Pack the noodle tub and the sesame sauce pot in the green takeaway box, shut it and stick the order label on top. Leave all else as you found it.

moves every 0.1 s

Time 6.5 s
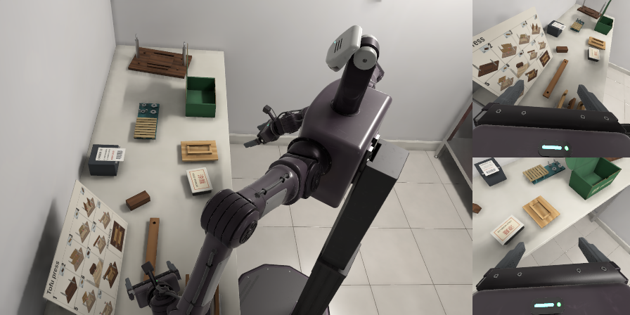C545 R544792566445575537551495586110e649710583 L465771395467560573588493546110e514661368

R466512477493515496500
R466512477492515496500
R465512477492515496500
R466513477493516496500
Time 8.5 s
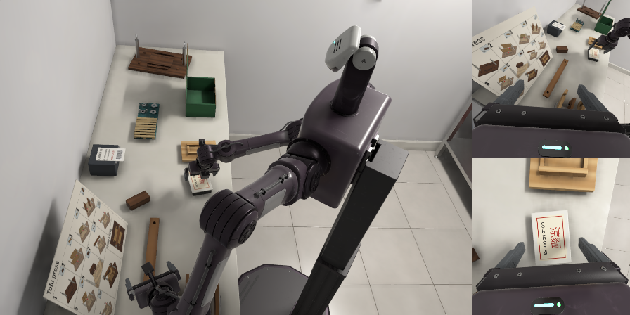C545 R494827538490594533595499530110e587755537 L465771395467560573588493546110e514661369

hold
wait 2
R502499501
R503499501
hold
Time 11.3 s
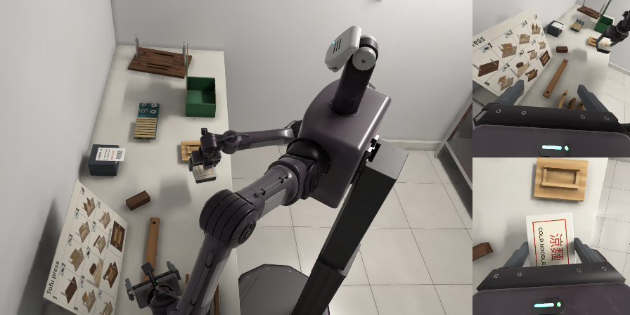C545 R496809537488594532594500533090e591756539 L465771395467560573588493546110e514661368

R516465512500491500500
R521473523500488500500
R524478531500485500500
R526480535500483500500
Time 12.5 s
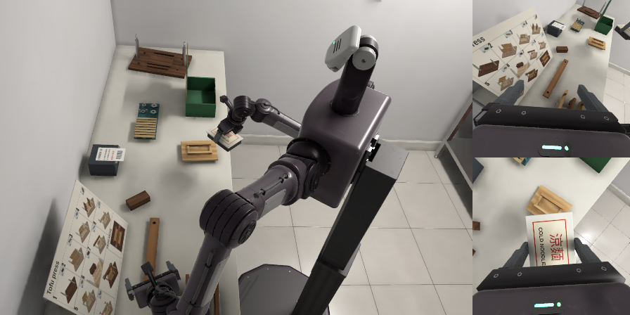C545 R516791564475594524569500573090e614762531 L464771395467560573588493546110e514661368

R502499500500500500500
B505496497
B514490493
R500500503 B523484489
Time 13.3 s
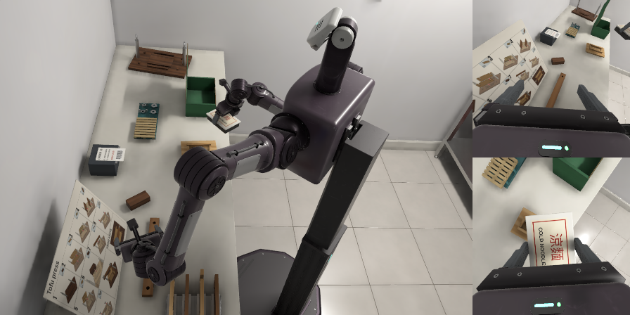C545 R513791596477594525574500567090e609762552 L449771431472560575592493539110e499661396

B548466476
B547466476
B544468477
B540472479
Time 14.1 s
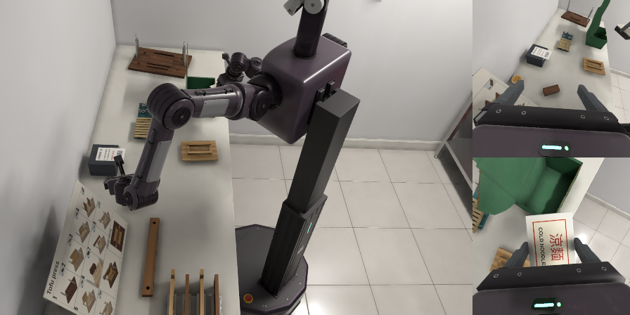C545 R514791640480594527581500559090e605762588 L433771484481560577595493529110e477661447

hold
hold
hold
hold
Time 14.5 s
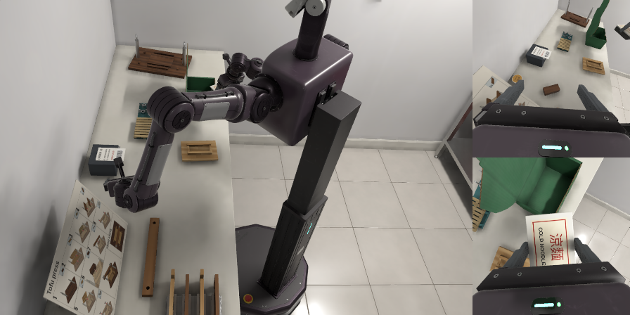C545 R515790638480594528581499559090e605762589 L433771481481560578595493529110e477661447

hold
hold
hold
hold
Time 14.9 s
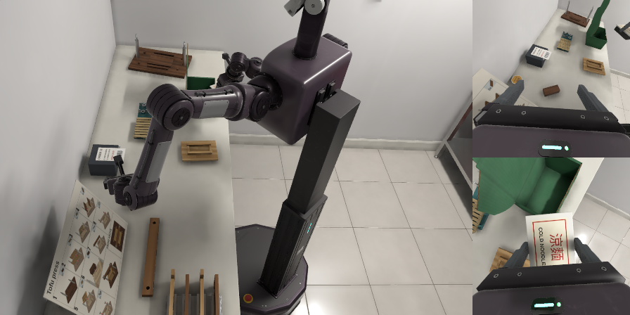C545 R515791640480594528581500559090e605762589 L433771483481560578596493529110e477661447

hold
L495506510498493499470
L489512521496486497500
L487514525496483496500
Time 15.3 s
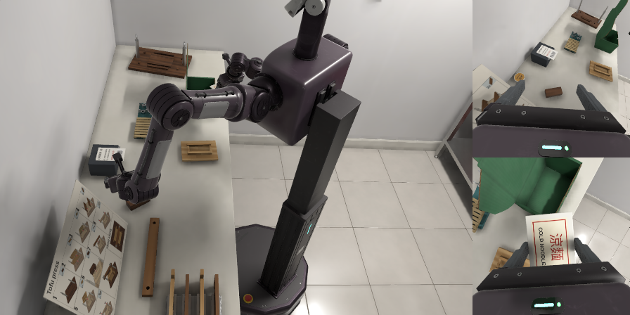C545 R515791639480594528581500559090e605762589 L429775488472563572590491542099e476660448

L487514524496483496500
L488514522496483496500
L488514521496483497500
L488514521495483497500
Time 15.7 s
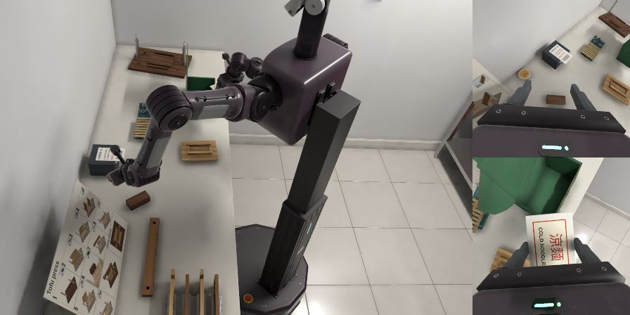C545 R515791639480594528581500559090e605762589 L422782499459569559575489565080e476662448

L488514522495483496500
L488514522496483496500
L488514521496483496500
L487515517496484496500
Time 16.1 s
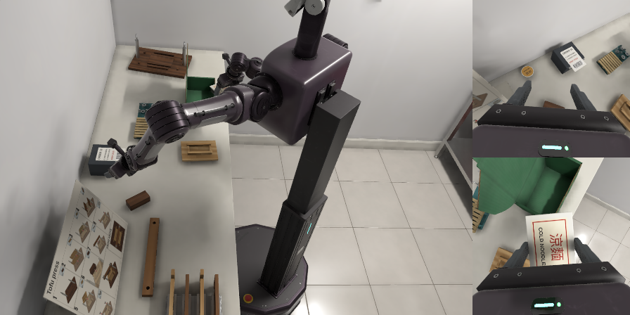C545 R515791640480594528581500559090e605762589 L416789508450575543555489583080e475670445

L487516512496484497500
L486518507495483497500
L485518503495483496500
L485519498496483496500
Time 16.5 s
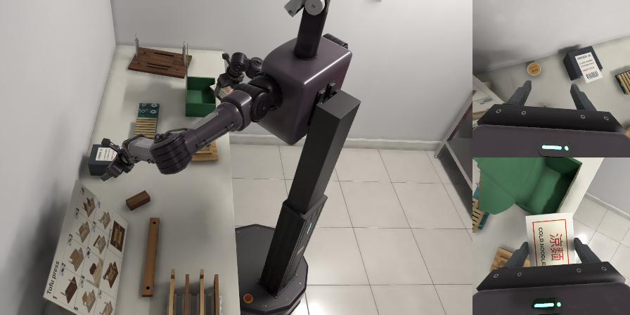C545 R515791639480594528581500559090e605762589 L408797511446581525531492595080e477693440

L485521494496483496500
L485523492496484496500
L484524491496485496500
L484526491496486497500
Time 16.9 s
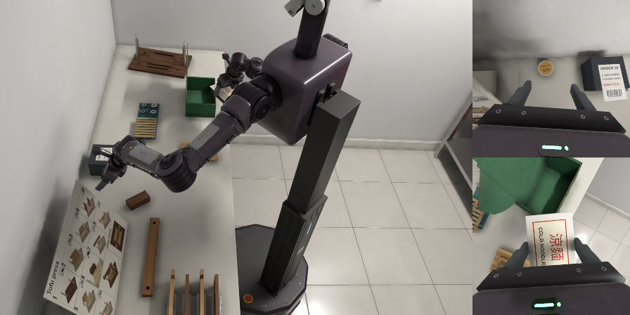C545 R515791639480594528581500559090e605762589 L400808507448585507507496600080e480716444

L483528492497488498500
L483531493498491498500
L482532495498493499500
L482535496499496500500
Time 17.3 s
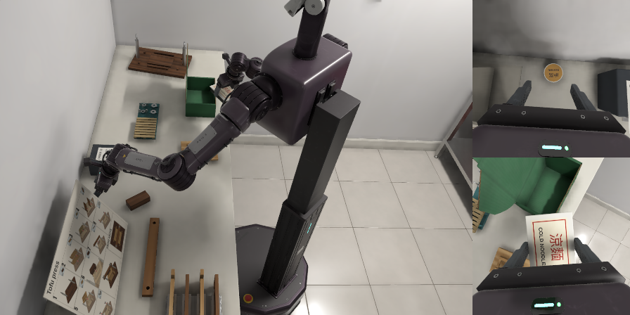C545 R515791639480594528581500559090e605762589 L392823504450587497494500600080e480730456

L483534497499498500500
L490520498
hold
hold
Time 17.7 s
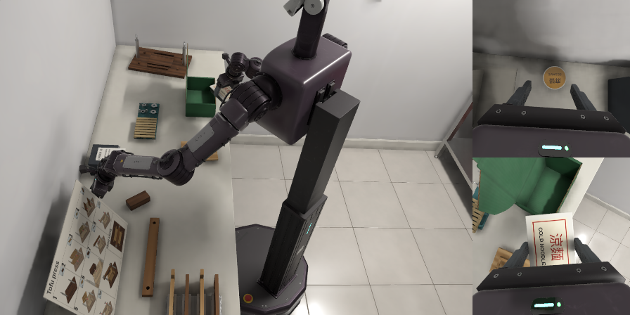C545 R514791640480594528581500559090e605762589 L388831503451587496493501600080e478735465

hold
hold
hold
hold
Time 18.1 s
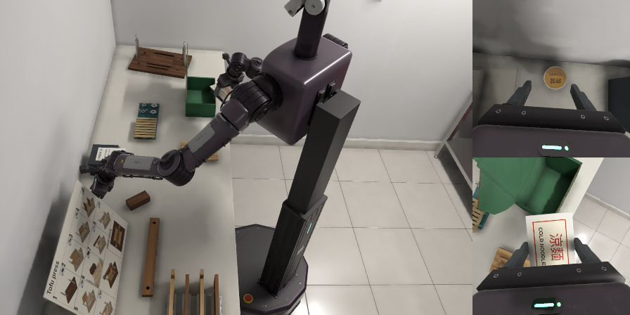C545 R515791639480594528581500559090e605762589 L388831503451587496493501600080e478734464

hold
L502498500
hold
hold
hold
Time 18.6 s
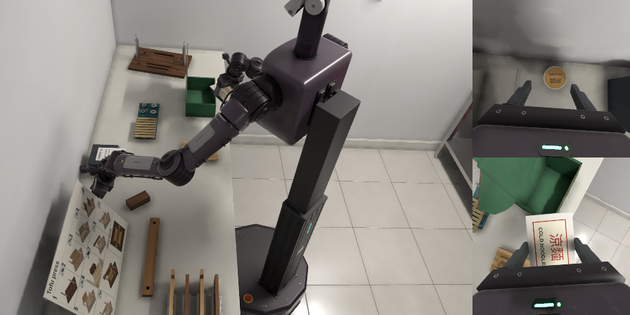C545 R515791639480594528581500559090e605762589 L388831503450587496493501600080e478734464

L495502503
L489507506
L489511505
L491513502
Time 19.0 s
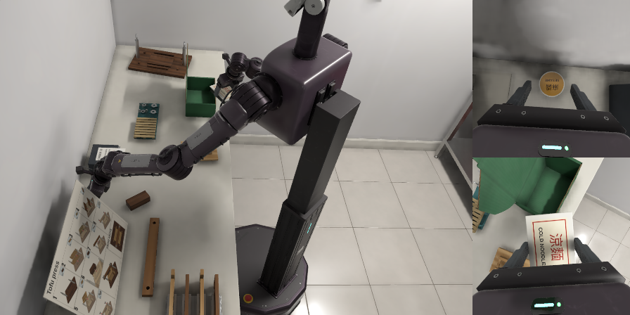C545 R515791640480594528581500559090e605762589 L383835505451587496493501600080e477736471

L493512500
L496509500500500501469
L499504499
L501501499
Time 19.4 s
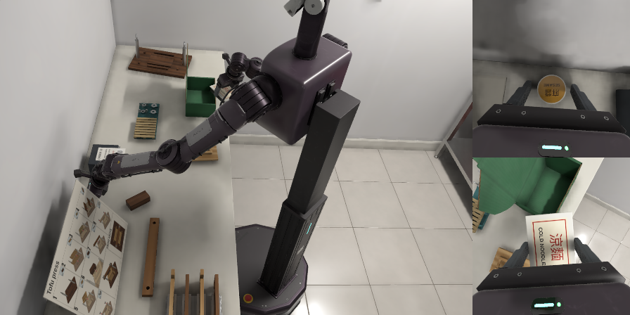C545 R515791639480594528581500559090e605762589 L381839505450587496493501600080e475738479

hold
hold
hold
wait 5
L502497500
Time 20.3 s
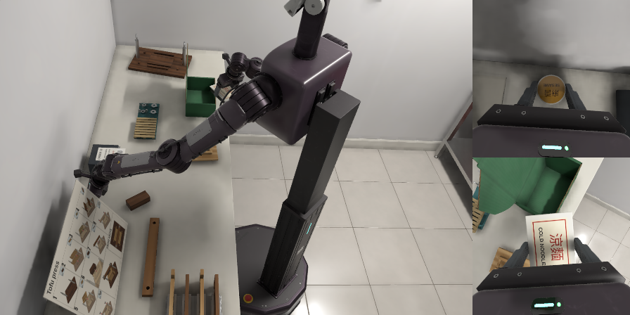C545 R515791639480594528581500559090e605762589 L381840505450587496493501600055e475738479

L503497500
hold
hold
hold
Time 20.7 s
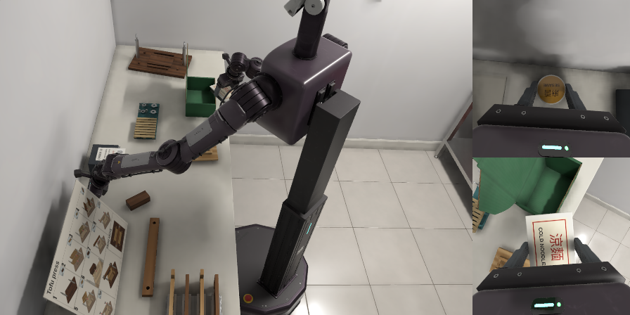C545 R515791639480594528581500559090e605762589 L381839505450587496493501600055e475738479

L502485500
L504471500
L509461499
L513455500e503488467
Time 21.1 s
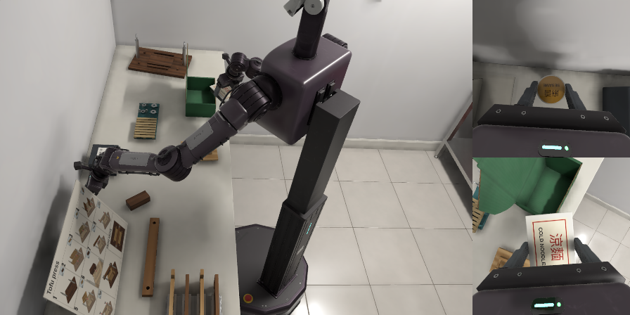C545 R515791639480594528581500559090e605762589 L383826505450586496493501600055e476734468

L516453502
L519455507500502499500
L522464515500506499500
L526475523500509500500
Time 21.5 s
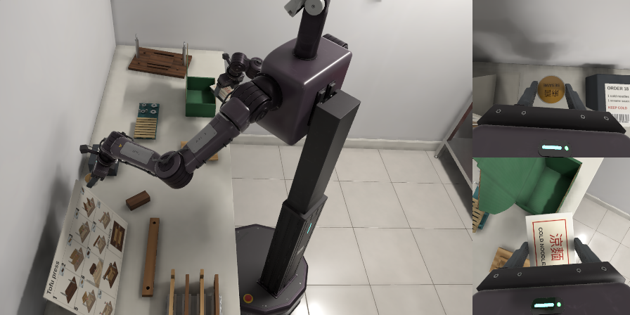C545 R515791639480594528581500559090e605762589 L392809510450587499499501600055e478727456

L530487532500512500500
L534495539500515500500
L536499542500516500500
L537500543501516500500
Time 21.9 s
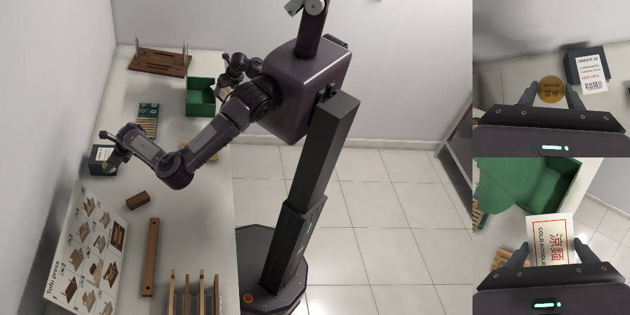C545 R515791639480594528581500559090e605762589 L406807528451586510522501598055e478727455

L536500543501517500500
L536500543500517500500e502512511
L537500544500517500500e503514514
L535501540500516500500
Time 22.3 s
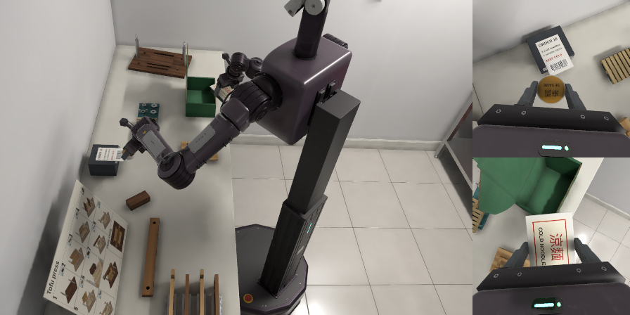C545 R515791639480594528581500559090e605762589 L421808548455587523546501589055e479731459

L521500524501510500500
L508499507
hold
hold
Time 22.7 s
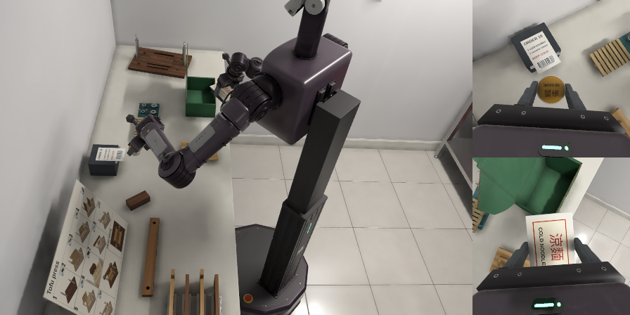C545 R515791639480594528581500559090e605762589 L424808552457586526551500586055e479733460

hold
hold
L501499500
hold
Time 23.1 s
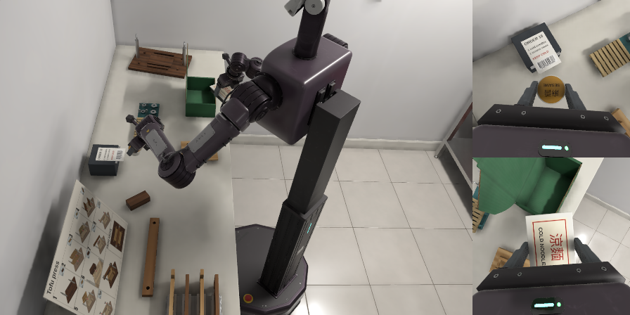C545 R515791640480594528581500559090e605762589 L424808552457586526551500586055e479733460

L501499500
hold
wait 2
B501497502
B502491505
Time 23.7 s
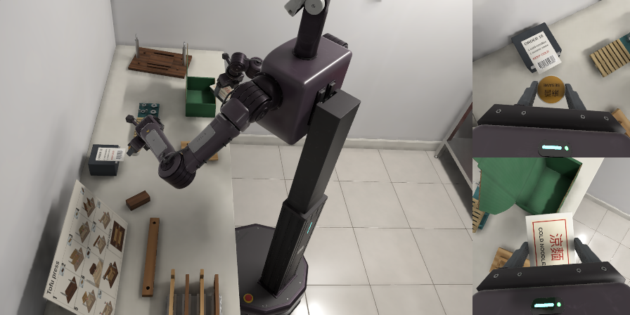C545 R514791640480594528581500559090e605762589 L424808552457586526551500586055e479733461

B503484509
B505477512
L503498502 B506471515
L502499501499500500500 B507466518
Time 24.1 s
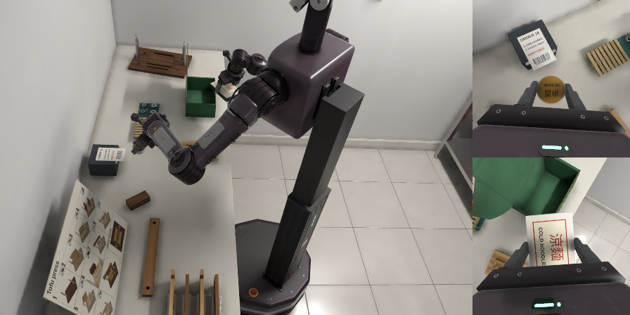C545 R516791647479594527578500562090e607762598 L429808555456586524547500588055e487733466

B508461521
B510455525
B511450527
B512447529
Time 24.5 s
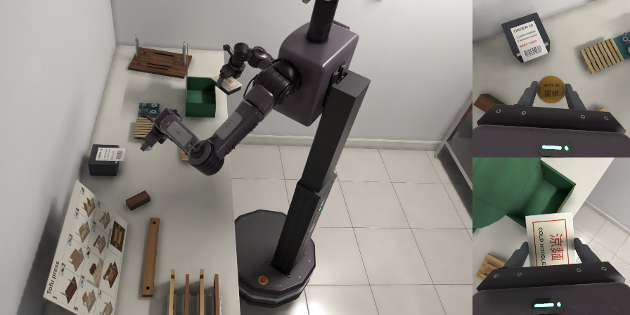C545 R516791660477594525573500568090e611762618 L437808562454587520540500592055e501733477

B513443531
B514440533
B515437534
B515435536
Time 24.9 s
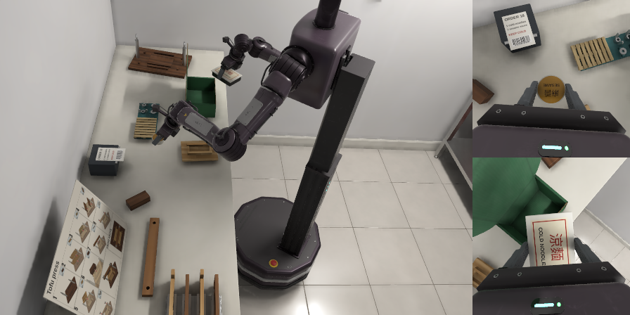C545 R515791678474594523566500576090e614762645 L447808572452587515530500595055e519733493

B515434537
B516433537
B516433536
B516433537
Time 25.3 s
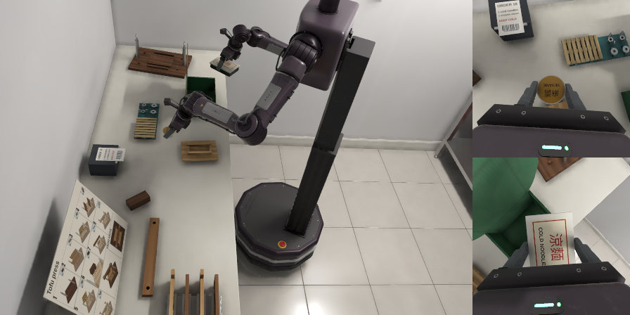C545 R512791697472594519556500583090e614762676 L456808583451587509519500598055e537733514

B515434536
B515436535
B514439534
B513441532
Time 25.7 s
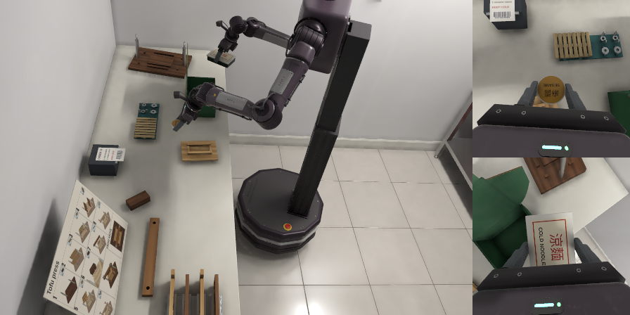C545 R507791714470594516547500588090e611762705 L464808595450587504508500600055e552733535

B512445530
B512449528
B511453526
B509458523
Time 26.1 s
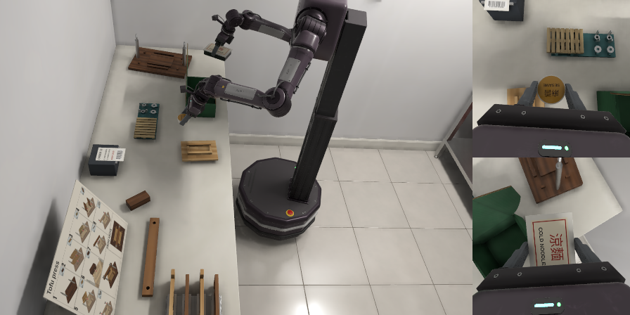C545 R502791728469594514539500592090e606762728 L469808606450587499500500600055e562733554

B508463520
B507469517
B505475514
B504481511
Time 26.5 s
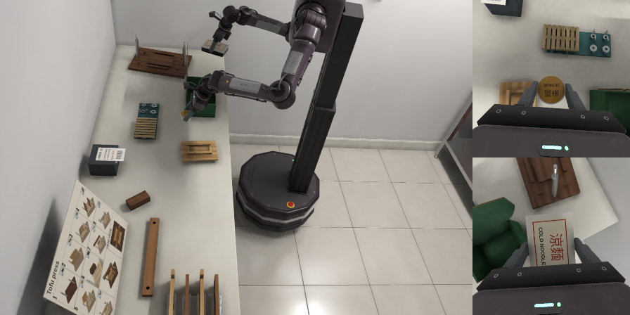C545 R498791735468594512535500594090e602762742 L472808612450587497495501600055e568733566

B503487507
B501493503
hold
hold
